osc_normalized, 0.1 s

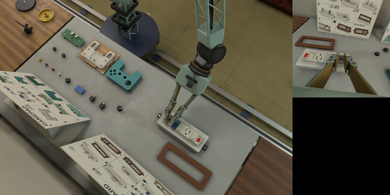R 774 -575 76, -1 -72 -70, -100 2 0, 20. Base. Camera 925 -902 1124, -26 30 -92, 80 60 -3

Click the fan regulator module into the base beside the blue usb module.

[0.002, 0.002, 0.031, -0.009, 0.000, -0.002, 0.77, 0.000, 0.000, 0.000]
